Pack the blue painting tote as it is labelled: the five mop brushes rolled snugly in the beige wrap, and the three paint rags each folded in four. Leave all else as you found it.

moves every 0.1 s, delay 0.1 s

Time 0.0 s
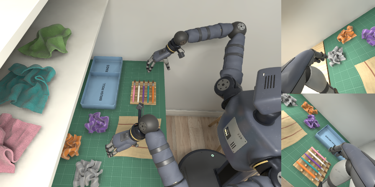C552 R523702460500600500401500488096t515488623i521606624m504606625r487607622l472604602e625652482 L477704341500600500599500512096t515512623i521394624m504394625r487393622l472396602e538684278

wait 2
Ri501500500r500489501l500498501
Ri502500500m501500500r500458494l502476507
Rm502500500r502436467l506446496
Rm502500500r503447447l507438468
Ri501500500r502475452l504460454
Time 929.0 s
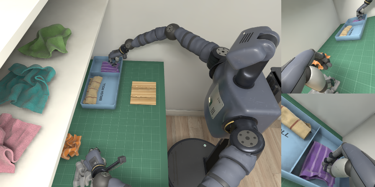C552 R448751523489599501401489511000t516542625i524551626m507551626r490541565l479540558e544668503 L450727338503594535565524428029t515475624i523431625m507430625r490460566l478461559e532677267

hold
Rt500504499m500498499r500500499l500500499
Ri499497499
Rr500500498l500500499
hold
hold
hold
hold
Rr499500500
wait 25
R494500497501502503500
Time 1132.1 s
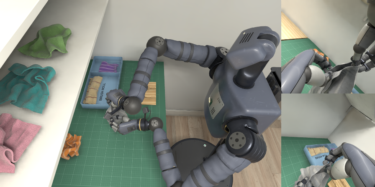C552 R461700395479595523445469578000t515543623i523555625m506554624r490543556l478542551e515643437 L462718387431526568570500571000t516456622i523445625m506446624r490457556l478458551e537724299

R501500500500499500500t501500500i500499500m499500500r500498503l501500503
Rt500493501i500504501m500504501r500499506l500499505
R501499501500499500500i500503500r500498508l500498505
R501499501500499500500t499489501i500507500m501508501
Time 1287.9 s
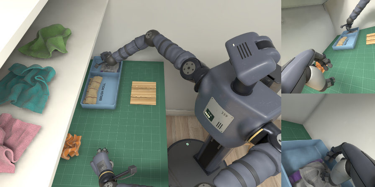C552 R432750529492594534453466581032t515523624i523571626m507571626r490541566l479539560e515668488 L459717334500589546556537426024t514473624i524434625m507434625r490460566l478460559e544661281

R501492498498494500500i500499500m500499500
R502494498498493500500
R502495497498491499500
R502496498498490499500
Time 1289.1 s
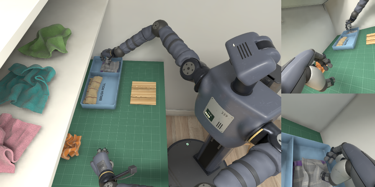C552 R434745525485597520421476557029t515524624i523568626m507569626r490541566l479539560e524656493 L460717334500589546556538426024t514473624i524434625m507434625r490460566l478460559e544661281

R502497498498489499500
R502498499
hold
hold
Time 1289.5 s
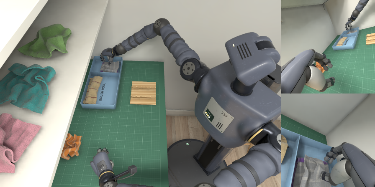C552 R435744524484598515414479546028t515525624i523568626m507568626r490541566l479539560e526654494 L460717334500589546556538426024t514473624i524434625m507434625r490460566l478460559e544661281

R500500500500499500500
hold
R501500500500500500500
hold
Rt500499500i500502500m500502500
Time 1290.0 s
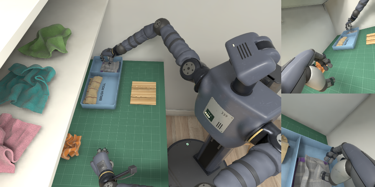C552 R435744524484598515413479545028t515525624i523568626m507568625r490541566l479539560e526654494 L460717334500589546556538426024t514473624i524434625m507434625r490460566l478460559e544661280

R502501502500498501500
R505503504501495502500t500497500i500503500m500503500
R507504505501493502500
R508505504500493501500t500497500i500503500m500502500
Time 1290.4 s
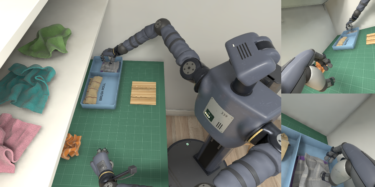C552 R436745525481597515412477541032t515523624i523571626m507571626r490541566l479539560e528655494 L459717334500589546556538426024t514473624i524434625m507434625r490460566l478460559e544661280

R507505503500495501500i500502500
R505505502501496502500t500498500i500502500m500502500
R503506501501497502500
R502506502501498502500t500498500i500501500m500502500
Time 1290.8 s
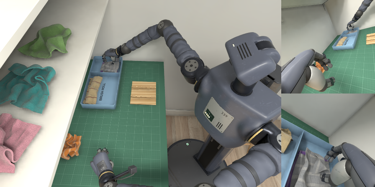C552 R438748526478597514409475534037t515521624i523573626m507573626r490541566l479539560e532658496 L460717334500589546556538426024t514473624i524434625m507434625r490460566l478460559e544661280

R502505502501498502500
R502505501
R502503501500499501500
hold
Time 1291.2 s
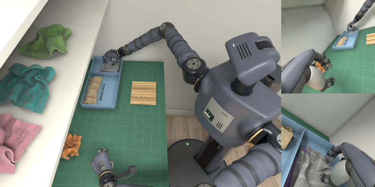C552 R439750527476596514409472531040t515519624i523574626m507574626r490541566l479539560e534662497 L460717334500589546556538426024t514473624i524434625m507434625r490460566l478460559e544661280

hold
hold
R498500501500499501500t500499500i500501500
R497501503501498502500i500502500m500501500
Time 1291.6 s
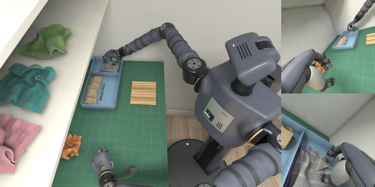C552 R439750527475596514409472531040t515519624i523574626m507574626r490541566l479539560e535663498 L460717334500589546556538426024t514473624i524434625m507434625r490460566l478460559e544661280

R496501504501497503500
R496501503501497504500t500499500m500502500
R497501503501497504500t500499500
R497501503501498503500
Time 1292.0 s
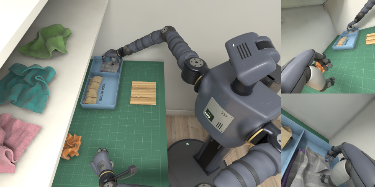C552 R437751528470594514409467526042t515518624i524576626m507576626r490541566l479539560e537669498 L460717334500589546556538426024t514473624i524434625m507434625r490460566l478460559e544661280

R496500503501498503500t500499500
R496500501501498503500
R497500501501499504500
R496500500501500504500
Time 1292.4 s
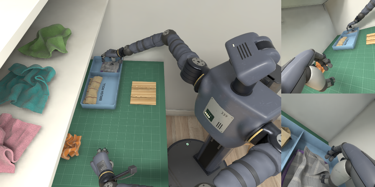C552 R435751530465593515410463523043t515518624i523576626m507576626r490541566l479539560e539675498 L459717334500589546556538426024t514473624i524434625m507434625r490460566l478460559e544661280

R496499500501500503500
R496499500501500503500
R496499499501500504500
R497499499501500504500
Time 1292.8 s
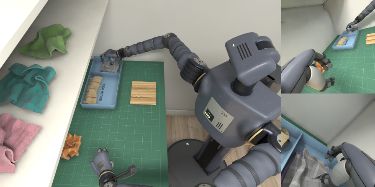C552 R433751529460590516412458523043t515518624i523576626m507576626r490541566l479539560e541680498 L460717334500589546556538426024t514473624i524434625m507434625r490460566l478460559e544661280

R497499500501500503500
R497500500501500503500
R498500500
hold
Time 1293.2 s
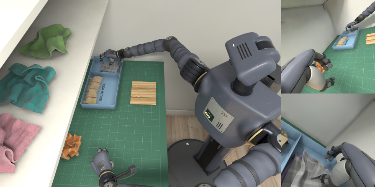C552 R432751530456588517414453522043t515518624i523576626m507576626r490541566l479539560e543686497 L460717334500589546556538426024t514473624i524434625m507434625r490460566l478460559e544661280

hold
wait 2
R499499498500502500500
R498499496500503500500
R497498496500503500500
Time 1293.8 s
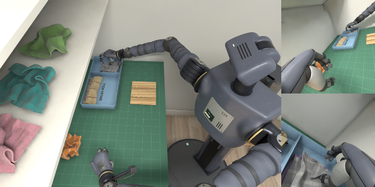C552 R432751529456588518415453523043t515518624i523576626m507576626r490541566l479539560e543686497 L460717334500589546556538426024t514473624i524434625m507434625r490460566l478460559e544661280

R497498497501503500500
R497498497501504500500
R497498497501504500500m500499500
R497497497501504499500
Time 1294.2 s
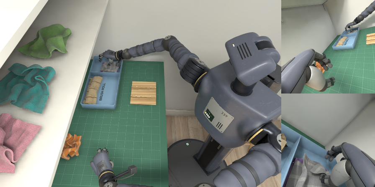C552 R430750528457588521416453527043t515518624i523576626m507576626r490541566l479539560e541684497 L460717334500589546556538426024t514473624i524434625m507434625r490460566l478460559e544661280

R497497498501505498500t500502500i500499500e490484500
R497496499500506498500t500501500
R497496499500505498500m500499500
R497496499501505498500t500501500i500499500
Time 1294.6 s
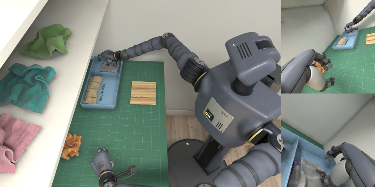C552 R429749527461589525417454533042t515518624i523575626m507576626r490541566l479539560e537678497 L460717334500589546556538426024t514473624i524434625m507434625r490460566l478460559e544661281

R497497499501505498500
hold
hold
hold
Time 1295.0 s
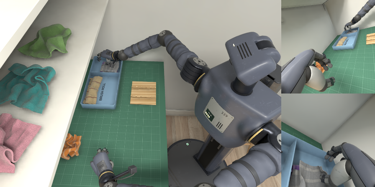C552 R428748527464589528418456537040t515519624i523574626m507575626r490541566l479539560e534675496 L459717334500589546556538426024t514473624i524434625m507434625r490460566l478460559e544661281

hold
R499499502501501499500t500501500i500499500m500499500
R498499503502501498500t500506499i500496499m500496499r500500499l500500499
R497500504502501498500t500502500i500498500m500498500r500499500
R497500505502502498500t501508499i500495499m500496499r500500499e488490496
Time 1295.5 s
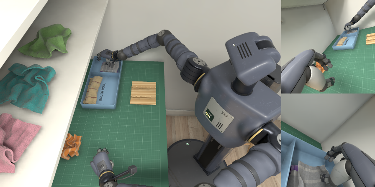C552 R427747528466589529418457538035t515522624i523572625m507573625r490541565l479539560e532674496 L460717334500589546556538426024t514473624i524434625m507434625r490460566l478460559e544661281

R497500504503502497500t500500501i500499500m500499500r500500501
R498500504503501497500t500507499i500497499m500496499r500500499
R497500504502501498500t500498500i500501500m500501500r500500501
R497500504502501498500t500506499i500498500m500497500r500500499
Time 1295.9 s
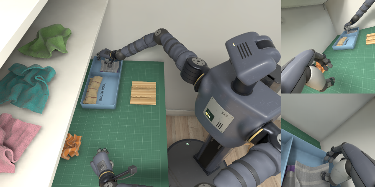C552 R426748530470589533417458538028t515526624i523569625m507570625r490540565l478539559e528671495 L459717334500589546556538426024t514473624i524434625m507434625r490460566l478460559e544661281

R498501504502501498500t500497501i500500501m500500501r500500501
R498502504502500498500t500504500i500499500m500498500r499500500e489494496
R498502504502500498500t500497500
R497502503502500498500t500499500
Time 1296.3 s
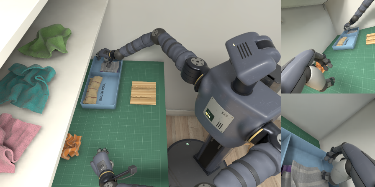C552 R425748532473589536416460537026t515527624i523569625m507569625r490540566l478539559e523669493 L460717334500589546556538426024t514473624i524434625m507434625r490460566l478460559e544661281

R497501504501500498500i500499500
R497502504501500498500t500500501
R498502504502500498500t500506499m500498500
R498502503t500501500m500499500
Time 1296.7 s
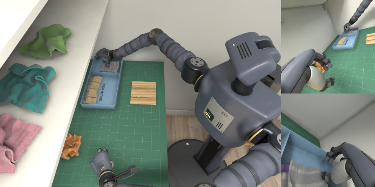C552 R424749534476589538415462536027t515526624i523568625m507568625r490540566l478539559e520668491 L460717334500589546556538426024t514473624i524434625m507434625r490460566l478460559e544661281

R498502503501500499500
R498502504
R498502503
R499502503
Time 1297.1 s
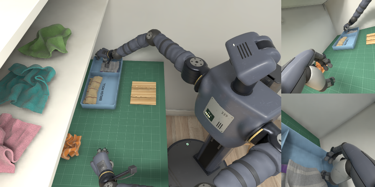C552 R423750536477589539415462536025t515527624i523568625m507567625r490540566l478539559e516668489 L460717334500589546556538426024t514473624i524434625m507434625r490460566l478460559e544661281

R500498501499500499500
R501494500498500498500
R501492499497499498500
R501491498497499498500
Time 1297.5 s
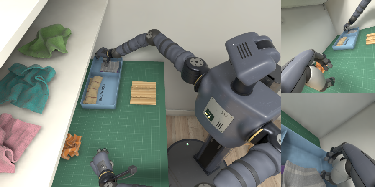C552 R423749536479590537414465537025t515527624i523568625m507567625r490540566l478539559e516668489 L459717334500589546556538426024t514473624i524434625m507434625r490460566l478460559e544661281

R501491498497499498500e507498505
R501491498497499498500
R501490497496498496500
R501487495494498494500
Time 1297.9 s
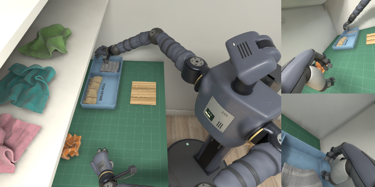C552 R424745535481593532412469537025t515527624i523568625m507567625r490540566l478539559e520667491 L460717334500589546556538426024t514473624i524434625m507434625r490460566l478460559e544661281

R501485494493497493500
R501486492493497493500
R500486492493497493500
R500486492493496492500
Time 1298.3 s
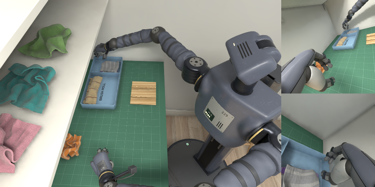C552 R424740532490597522408482536025t515527624i523568625m507567625r490540566l478539559e522666492 L460717334500589546556538426024t514473624i524434625m507434625r490460566l478460559e544661281

R501487493493496492500
R501488493493497493500
R500492495495498496500
R500496498
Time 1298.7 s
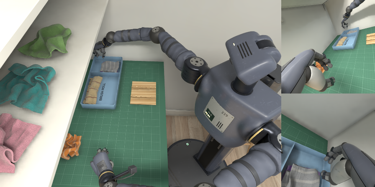C552 R425734529499599512406495533026t515527624i523568625m507567625r490540566l478539559e521666492 L460717334500589546556538426024t514473624i524434625m507434625r490460566l478460559e544661281

hold
hold
R505496493500499501500
R509492487500497502500
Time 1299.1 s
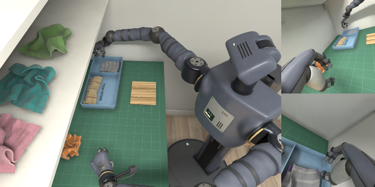C552 R425734528499599511405496532026t515527624i523568625m507567625r490540566l478539559e521666492 L459717334500589546556537426024t514473624i524434625m507434625r490460566l478460559e544661281

R511489486499496502500
R510489486499496503500
R510490485499496503500
R510490485499497502500
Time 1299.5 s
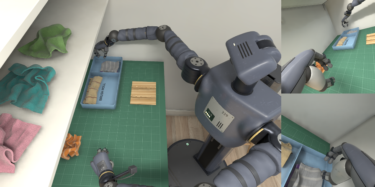C552 R429729522495599510404492527026t515527624i523568625m507567625r490540566l478539559e530666496 L460717334500589546556538426024t514473624i524434625m507434625r490460566l478460559e544661281

R510490485499497502500
R510490487498497503500
R506494492
R502497497
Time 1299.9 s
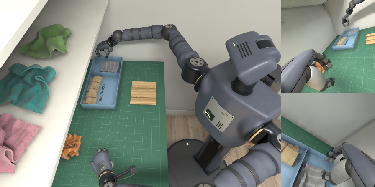C552 R433725516491599508403489523026t515527624i523568625m507567625r490540566l478539559e538666499 L460717334500589546556538426024t514473624i524434625m507434625r490460566l478460559e544661281

R500500499500499500500
hold
hold
R501498482499498501500
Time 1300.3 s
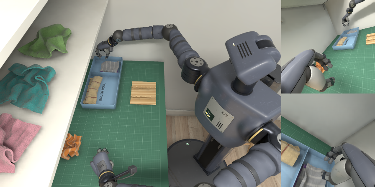C552 R433725515490599508403489522026t515527624i523568625m507567625r490540566l478539559e540666499 L459717334501589546556537426024t514473624i524434625m507434625r490460566l478460559e544661281

R502496463498496503500e510503502
R503494455497494505500
R503494456497494505500
R503495456497494504500
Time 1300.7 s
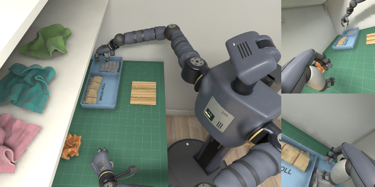C552 R433723500485599504403484516026t515527624i523568625m507567625r490540566l478539559e543667500 L460717334500589546556538426024t514473624i524434625m507434625r490460566l478460559e544661281

R503496456496495504500
R502496456496495504500e502505500
R502497456497494504500
R502498455497494504500
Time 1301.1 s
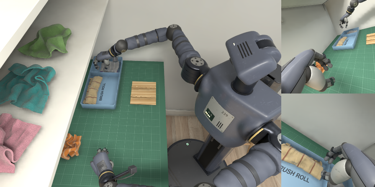C552 R434721481478598498403479509026t515527624i523568625m507567625r490540566l478539559e545667500 L460717334500589546556537426024t514473624i524434625m507434625r490460566l478460559e544661281

R501500455497495503500
R500501456497495503500
R499503456496495502500
R499504456496496501500e485506496
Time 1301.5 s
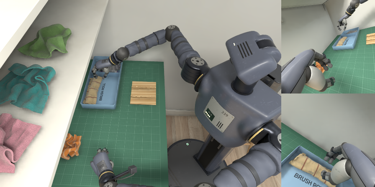C552 R434722461474596492403474502026t515527624i523568625m507567625r490540566l478539559e543668499 L460717334500589546556537426024t514473624i524434625m507434625r490460566l478460559e544661281

R499506456497496501500
R498506457497496502500
R498506457497496502500
R499506456496496502500
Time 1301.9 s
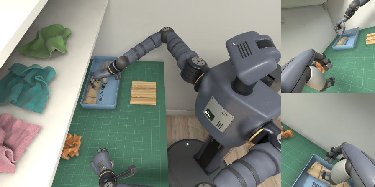C552 R433724442473595486404472498026t515527624i523568625m507567625r490540566l478539559e535670497 L460717334500589546556537426024t514473624i524434625m507434625r490460566l478460559e544661281

R499506456496496501500
R498506457497495501500
R497507458497495502500
R496509462497497502500
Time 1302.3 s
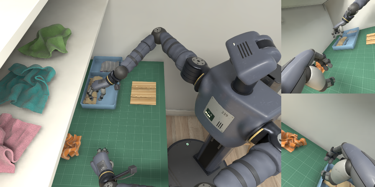C552 R432727423472594479405470493026t515527624i523568625m507567625r490540566l478539559e523668493 L460717334500589545556537426024t514473624i524434625m507434625r490460566l478460559e544661281

R495510466498498501500
R494511471498498501500
R494511474498498501500
R493511475499498501500
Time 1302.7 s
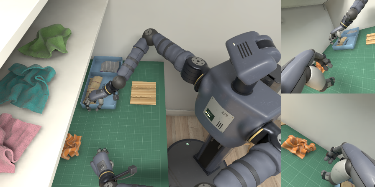C552 R430731409471592475406468491026t515527624i523568625m507567625r490540566l478539559e511665485 L460717334500589546556537426024t514473624i524434625m507434625r490460566l478460559e544661281

R493512475499498501500
R492512475499499501500
R493511477499499501500
R496507486499499501500
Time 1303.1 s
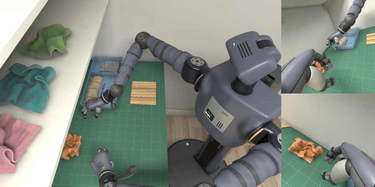C552 R426737398470591473407466489026t515527624i523568625m507567625r490540566l478539559e501664477 L460717334500589545556537426024t514473624i524434625m507434625r490460566l478460559e544661281

hold
hold
hold
hold
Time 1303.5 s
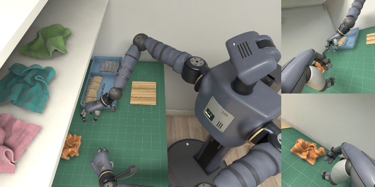C552 R426738396470591472407466488026t515527624i523568625m507567625r490540566l478539559e498665474 L460717334500589546556538426024t514473624i524434625m507434625r490460566l478460559e544661281

R500500499
R496501496t500502500
R489504491501501498500t501506499i500498500m500498500r500500499l501500499
R483506487502502497500t500502500i500501500m500499500r501500500l501500500
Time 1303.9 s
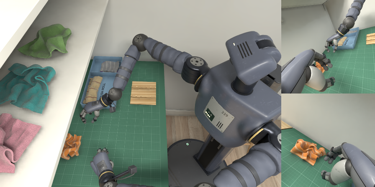C552 R424738394470591472407466488025t515528624i523568625m507567625r490540566l478539559e497665473 L460717334500589546556538426024t514473624i524434625m507434625r490460566l478460559e544661281

R481506486503502498500t500498500i500500501m500500501
R482507486503501498500i500500501r500500501l500500501
R482507486502501497500i500499500
R482506487502502497500
